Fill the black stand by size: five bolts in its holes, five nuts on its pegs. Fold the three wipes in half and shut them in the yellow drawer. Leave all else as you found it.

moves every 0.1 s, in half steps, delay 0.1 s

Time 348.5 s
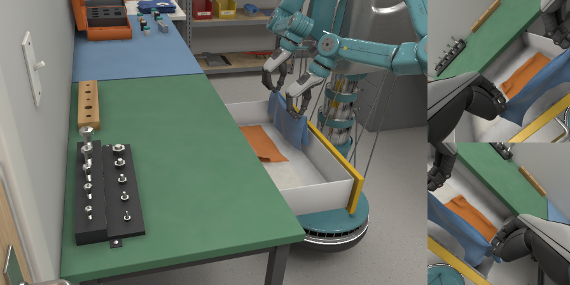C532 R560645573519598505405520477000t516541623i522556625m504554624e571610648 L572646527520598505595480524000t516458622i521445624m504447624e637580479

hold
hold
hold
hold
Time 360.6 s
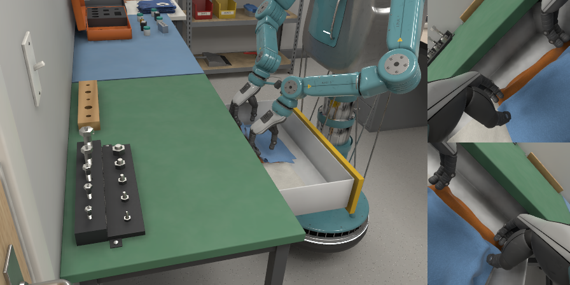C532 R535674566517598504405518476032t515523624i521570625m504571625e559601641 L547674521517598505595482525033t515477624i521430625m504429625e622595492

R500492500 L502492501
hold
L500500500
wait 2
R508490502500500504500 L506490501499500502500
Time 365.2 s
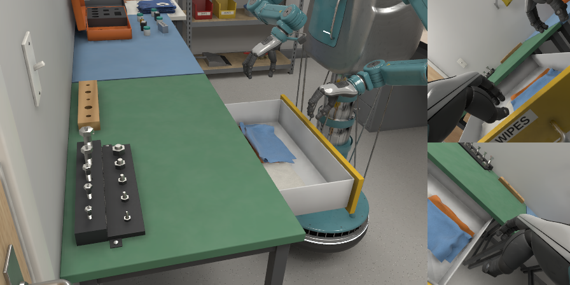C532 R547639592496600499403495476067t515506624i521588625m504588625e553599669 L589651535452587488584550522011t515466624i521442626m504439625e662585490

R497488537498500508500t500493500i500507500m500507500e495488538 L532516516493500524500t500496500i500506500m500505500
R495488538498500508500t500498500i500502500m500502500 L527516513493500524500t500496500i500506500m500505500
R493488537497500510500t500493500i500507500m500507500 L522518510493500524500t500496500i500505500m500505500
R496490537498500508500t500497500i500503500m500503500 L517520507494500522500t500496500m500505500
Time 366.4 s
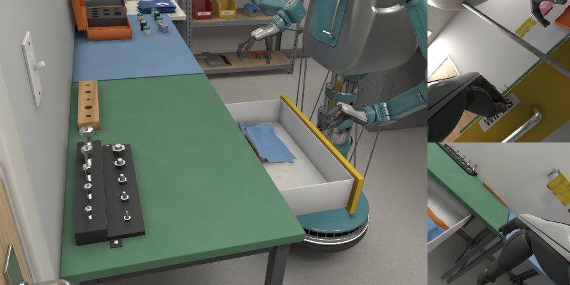C532 R544633612478597494405478476096t515490624i521603625m504604626e554592692 L595665539421557480556582514000t515458624i521448626m504450625e662603510

R498498515 L497520501
hold
L501502498
L501502498500500500500i500503499
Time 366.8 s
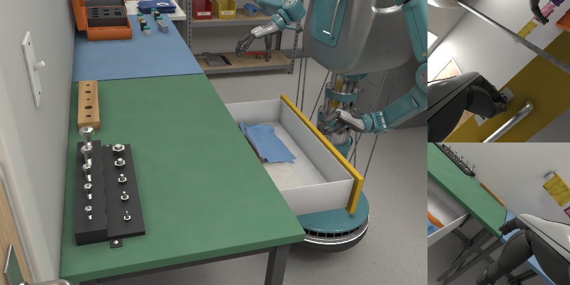C532 R543633615477597494406476476096t515488623i521606624m504607626e555591694 L595669539419555479553584513000t515458624i521449626m504450625e661605513

hold
hold
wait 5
L498500499t500497499i500503499
L497500498
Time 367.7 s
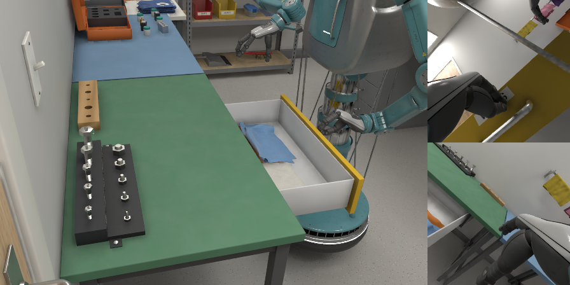C532 R543633615477597494406476476096t515488623i521606624m504607626e555591694 L595669539419555479553584513000t515458624i521448626m504450625e661605513

L492500498
L489500499
L488500498
L486500497
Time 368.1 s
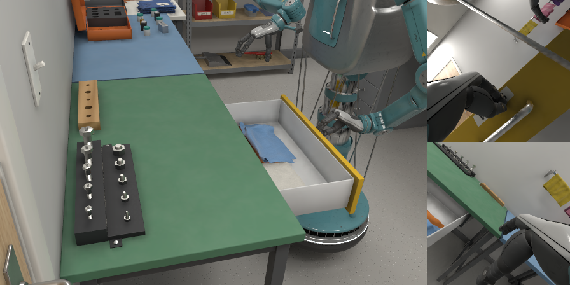C532 R543633615477597494406476476096t515488623i521606624m504607626e555591694 L593669538419555479553584513000t515458624i521449626m504450625e660605513

L484500496
L482500495
L481500494
L476500493501498503500t501497499
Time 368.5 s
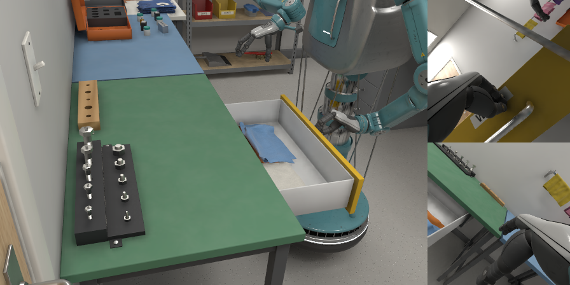C532 R543633615477597494406476476096t515488623i521606624m504607626e555591694 L590669538419555480553584513000t514459624i521450625m504450625e659606512

L473500492
L470500492
L470500492
L468500491
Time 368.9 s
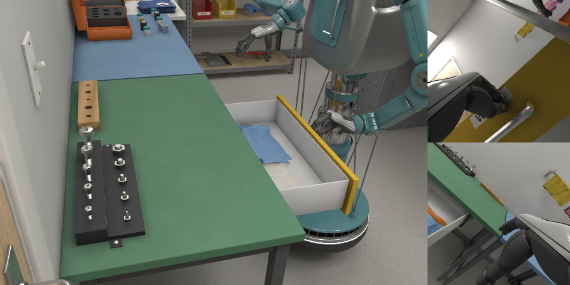C532 R543633615477597494406476476096t515488623i521606624m504607626e555591694 L585669536418554479552584514000t514459624i521450625m504450625e657607512

L468500491m500499500
L466500490
L465500489499500502500
L464500491
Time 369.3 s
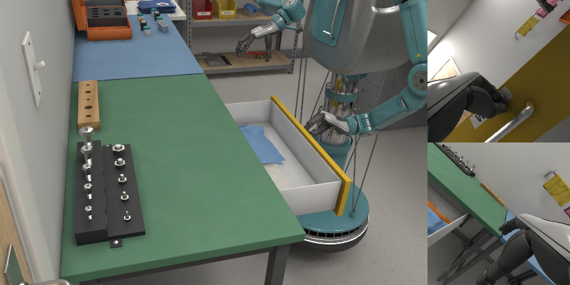C532 R543633615477597494406476476096t515488623i521606624m504607626e555591694 L579669535418554479552584514000t514459624i521450625m504450624e654607511

L464500491t500497498i500500499
L462500490
L462500490t500497499
L462500490i500501500
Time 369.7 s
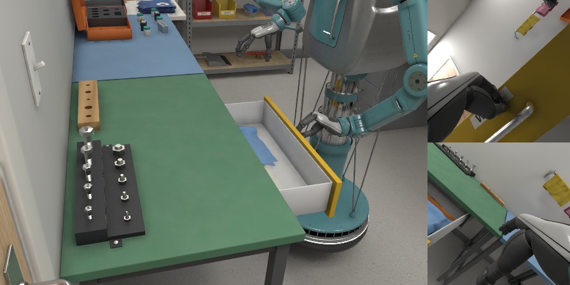C532 R543633615477597494406476476096t515488623i521606624m504607626e555591694 L573669533418553479551585513000t514459623i521450625m504450624e651608511

L462500490
L460500489499500502500i500501500
L460500489
L460502489
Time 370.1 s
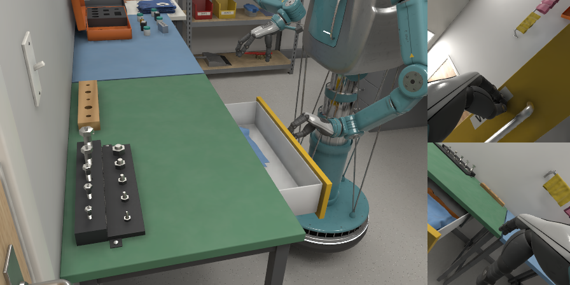C532 R543633615477597494406476476096t515488623i521606624m504607626e555591694 L565669531418552479551585513000t514459624i521450625m504450624e647609511

L460502489
L462500490
L462500490
L462500490499500502500
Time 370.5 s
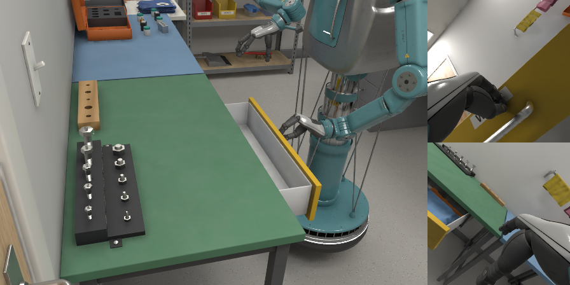C532 R543633615477597494406476476096t515488623i521606624m504607626e555591694 L558669529418552479551585513000t514459624i521450625m504450624e643610511

L459500491
L462500490
L464500491
L464500491
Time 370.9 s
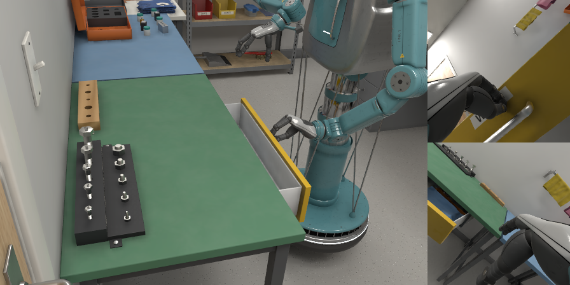C532 R543633615477597494406476476096t515488623i521606624m504607626e555591694 L551669528417552478550586513000t514459624i521450625m504450624e639611512

L464500491
L465500492502500501500
L467500493
L467500493499500502500
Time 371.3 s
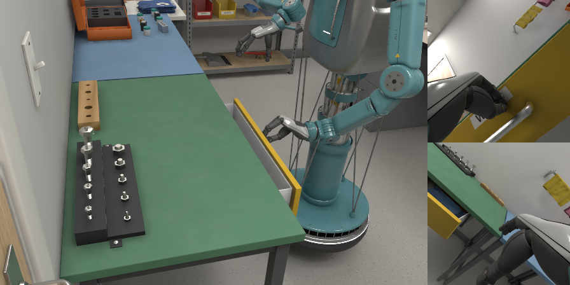C532 R543633615477597494406476476096t515488623i521606624m504607626e555591694 L544669526417551479550586513000t514459624i521450625m504450624e634611513

L470500492
L472500493t501498499
L472500493i500499500
L473500494
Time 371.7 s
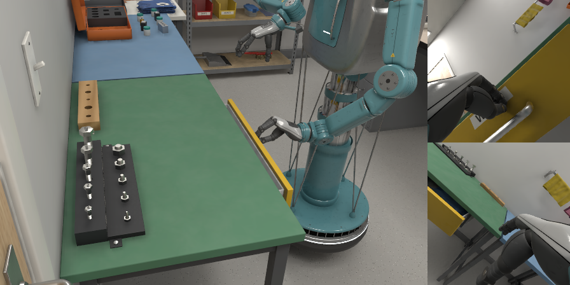C532 R543633615477597494406476476096t515488623i521606624m504607626e555591694 L539669525417551478549586512000t514460624i521450625m504450624e631612514

L475500495
L478500494
L480500495t500498499
L481500496
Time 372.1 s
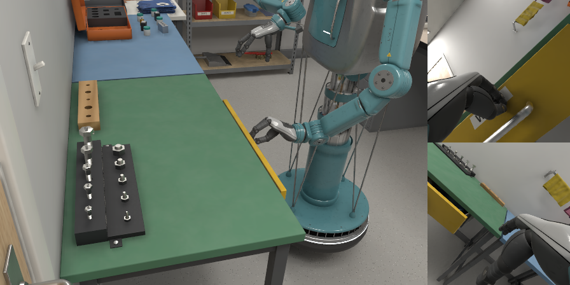C532 R543633615477597494406476476096t515488623i521606624m504607626e555591694 L535669523417551478549586513000t514460623i521450624m504450624e628612515

L483500497
L486500497
L488500498
L490500497
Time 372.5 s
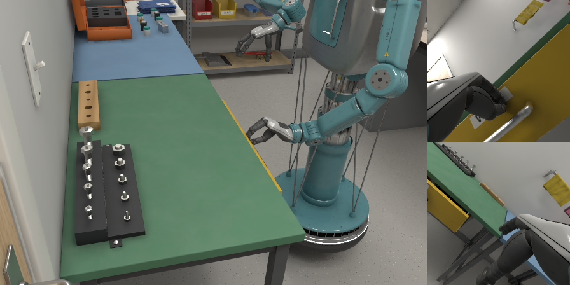C532 R543633615477597494406476476096t515488623i521606624m504607626e555591694 L532669523417551478549586513000t514460623i521450624m504450624e626612515

L492500498
hold
hold
Li500500501
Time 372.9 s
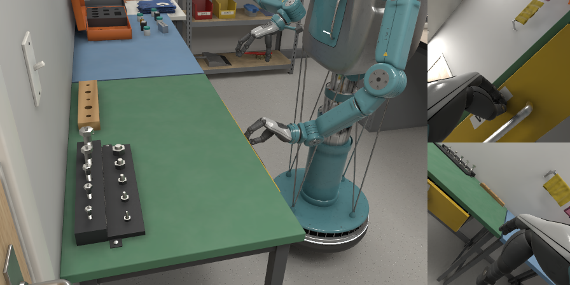C532 R543633615477597494406476476096t515488623i521606624m504607626e555591694 L532669523417551478549586512000t514460623i521450624m504450624e625612515

Lt501497499
hold
hold
L494500499
L492500498
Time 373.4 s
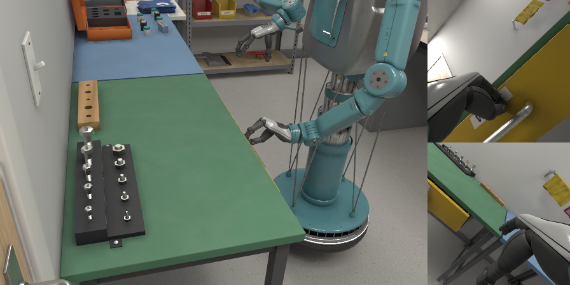C532 R543633615477597494406476476096t515488623i521606624m504607626e555591694 L532669523417551478549586512000t514460623i521451625m504449624e625612515

L489500499
L489500499
L489500499
L489500499
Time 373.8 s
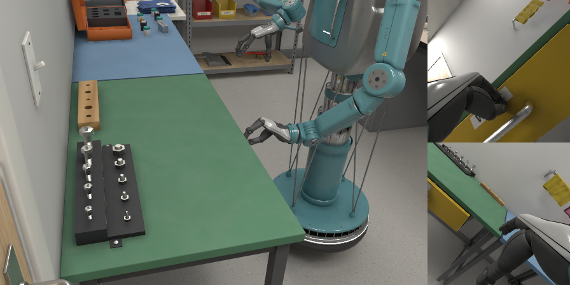C532 R543633615477597494406476476096t515488623i521606624m504607626e555591694 L530669522417551478549586512000t514460623i521451625m504449624e624612516

L489500499i501499500
L489500499t500497499
L489500499
L489500499
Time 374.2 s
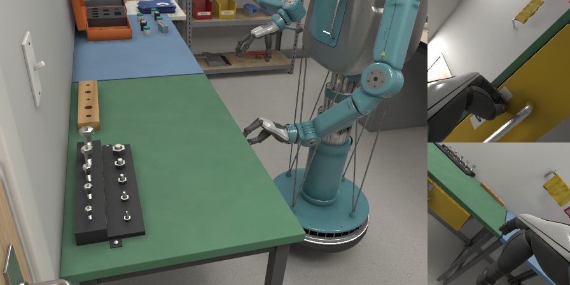C532 R543633615477597494406476476096t515488623i521606624m504607626e555591694 L529669522417551478549586513000t514460623i522451625m504450624e623612516

L489500499
L489500499
L489500499
L489500499
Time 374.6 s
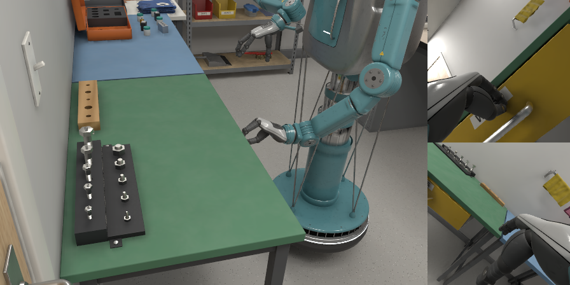C532 R543633615477597494406476476096t515488623i521606624m504607626e555591694 L527669522417551478549586513000t514460623i522451625m504450624e622612517

L489500499i500499500
L489500499
L489500499
L489500499
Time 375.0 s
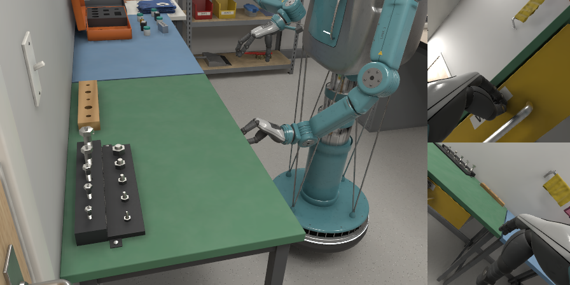C532 R543633615477597494406476476096t515488623i521606624m504607626e555591694 L526669521417551478549586512000t514460623i522451625m504450624e621612517

L488500498
L486500497t501497500
L498502499
Lt501497499
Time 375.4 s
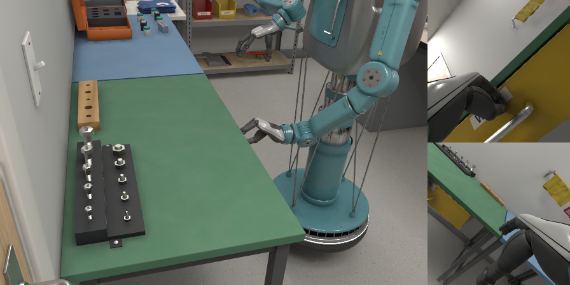C532 R543633615477597494406476476096t515488623i521606624m504607626e555591694 L526669521417551478549586513000t514460624i522451624m504451624e621612517

hold
hold
hold
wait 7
L510494503
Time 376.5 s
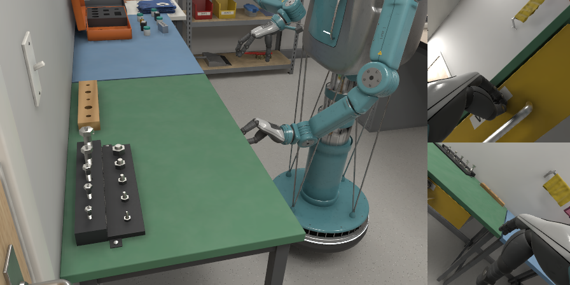C532 R543633615477597494406476476096t515488623i521606624m504607626e555591694 L526669521417551478549586513000t514460623i522450625m504450624e621612517

L522488506
L534484510501500498500t501499500i500499500m500499500
L537484512t501503501i500496501m500496501
L537484512502502497500t501505501i500494501m500495501
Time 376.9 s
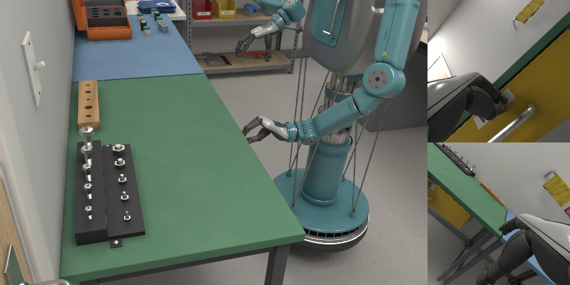C532 R543633615477597494406476476096t515488623i521606624m504607626e555591694 L531667523417552478550586513000t514459623i522449625m504449625e628611513

L534484510t500505501i499494501m500495501
L530484508502500497500t500504501m500496500
L527484506500500496500i499497500m500497500
L523484504501500494500t500503500i500497499m500497499
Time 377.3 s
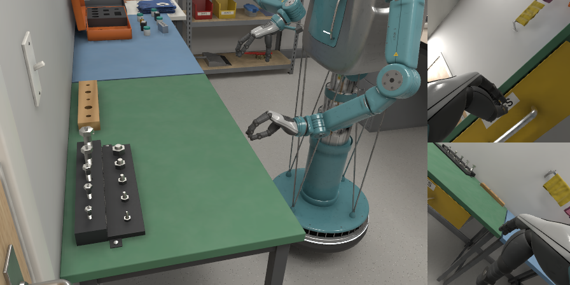C532 R543633615477597494406476476096t515488623i521606624m504607626e555591694 L538664525418554479552584514007t515464624i521442626m504443625e635609509

L520484505501500494500t501501500i500498499m500498500
L520484505501500494500t501503500i500497500m500496500
L520484505501500494500
L519484504502500492500t500505500i500496500m500495500
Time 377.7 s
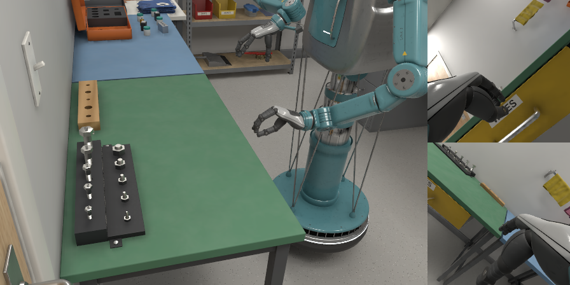C532 R543633615477597494406476476096t515488623i521606624m504607626e555591694 L542660525421558480556581514013t515467624i521439625m504439625e640607505

L517484503502500492500t500502500i500498500m500498500
L517484503503500490500t500505500i500495500m500495500
L517484503503500490500t500502500i500498500m500498500
L516484504503500490500t500507500i500493500m500494500
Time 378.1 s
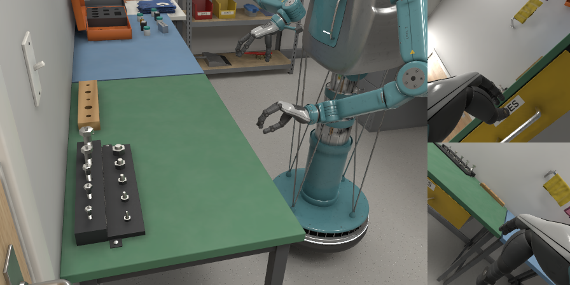C532 R543633615477597494406476476096t515488623i521606624m504607626e555591694 L546657526425564481562577516021t515471624i521435626m504435625e644604501

L515486502503500490500t500502500i500498500m500499500
L513484501503500490500t500507500i500493500m500494500
L515484502503500490500t500502500i500499500m500498500
L514484503501500489500t500507500i500493500m500493500
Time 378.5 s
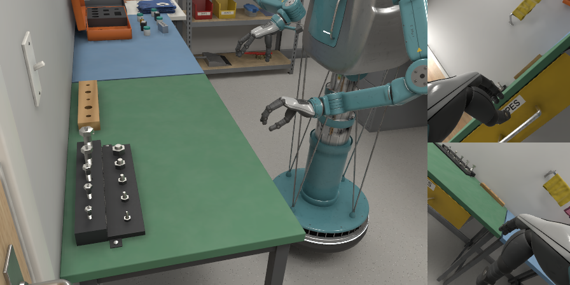C532 R543633615477597494406476476096t515488623i521606624m504607626e555591694 L550654527431570483568571518033t515477624i521429626m504429625e647600498

L512482502501500489500t500502500i500499500m500498500
L512482502503500490500t500507500i500494500m500494500
L513482501503500490500t500502500i500499500m500499500
L513482501503500490500t500507500i500493500m500494500
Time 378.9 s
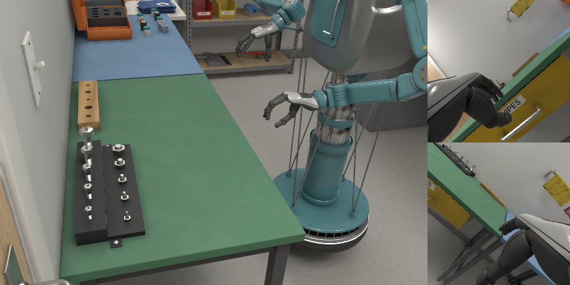C532 R543633615477597494406476476096t515488623i521606624m504607626e555591694 L553650527436575484573566519043t515482624i521425626m504424625e649597495

L513482501503500490500t500501500i500498500m500498500
L513482501501500489500t500506500i500493500m500493500
L513480501501500489500t500501500i500499500m500498500
L512480500502500492500t500507500i500494500m500494500
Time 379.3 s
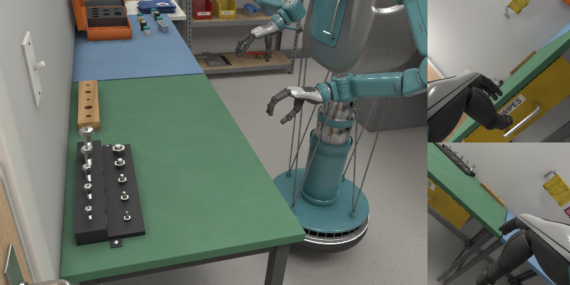C532 R543633615477597494406476476096t515488623i521606624m504607626e555591694 L556647527442580485578560520052t515486624i521419626m504419625e651594492

L512482500502500492500t500502500i500499500m500499500
L512482500502500492500t500507500i500493500m500494500
L511482501503500490500t501502500i500498500m500498500
L511482501503500490500t501507500i500493500m500493500
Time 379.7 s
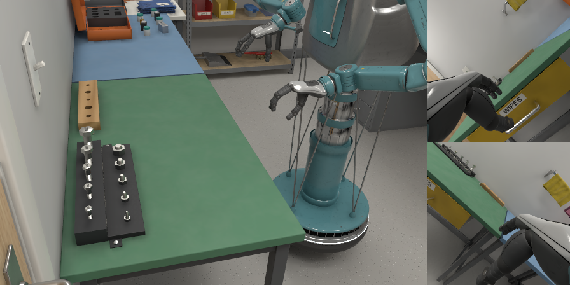C532 R543633615477597494406476476096t515488623i521606624m504607626e555591694 L558643527446583486581555521061t515491625i521415626m504415625e651590489

L511482501502500492500t500503500i500498500m500497500
L512482500502500492500t500508500i500493500m500493500
L510484499502500492500t500503500i500498500m500497500
L509484500501500494500t500507500i500493500m500493500
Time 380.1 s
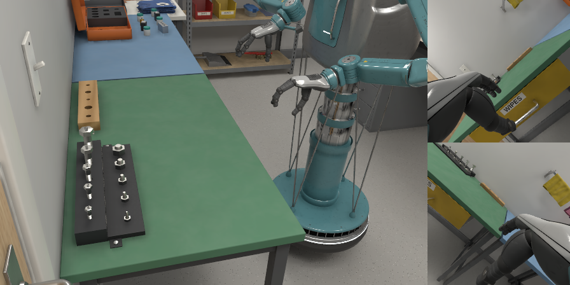C532 R543633615477597494406476476096t515488623i521606624m504607626e555591694 L561640528452587488584550522073t515497625i521409626m504409625e651587486

L507484499501500494500t500503500i500497500m500497500
L507486499502500492500t500508500i500492500m500492500
L507486499501500494500t500503500i500496500m500497500
L506486501501500494500t500507499i500493499m500492500
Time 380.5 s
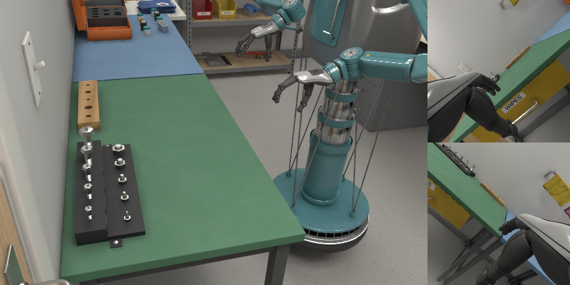C532 R543633615477597494406476476096t515488623i521606624m504607626e555591694 L563637528456589489586545523087t515504625i521402626m504403626e651584484

L506486501501500494500t500504500i500497500m500496500
L505486498t500506499i500495499m500494500
L504488497500500496500t500502500i500498500m500498500
L503490499500500496500t500504499i500497499m500496500
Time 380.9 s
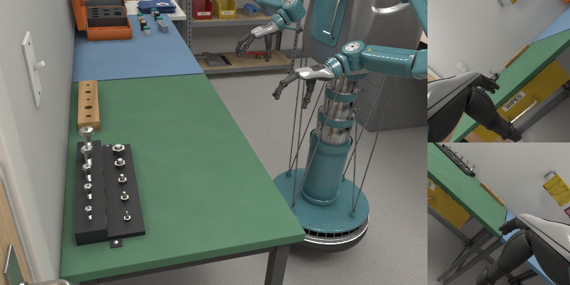C532 R543633615477597494406476476096t515488623i521606624m504607626e555591694 L564634528459591490588542523096t515510624i522397625m504397626e651582483

L503490499502500497500
hold
L500498500501500498500
hold
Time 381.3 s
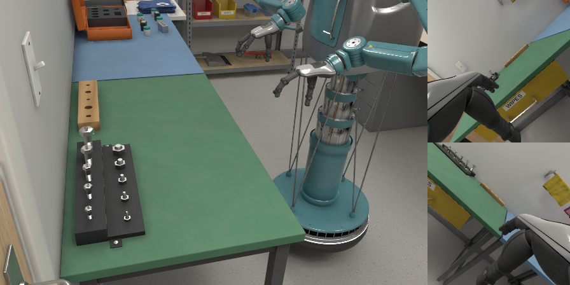C532 R543633615477597494406476476096t515488623i521606624m504607626e555591694 L565632527462592490589539523096t515512623i522394624m504394626e650581482

L500500500
hold
hold
hold
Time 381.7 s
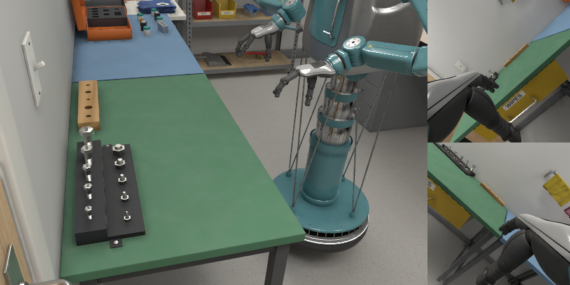C532 R543633615477597494406476476096t515488623i521606624m504607626e555591694 L565632527462592491589539523096t515513623i522394624m504394626e650581482

hold
hold
hold
hold
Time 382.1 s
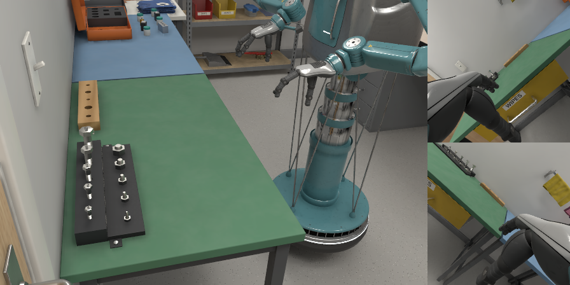C532 R543633615477597494406476476096t515488623i521606624m504607626e555591694 L565632527462592491589539523096t515513623i522394624m504394626e650581482

hold
hold
hold
hold
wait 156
done
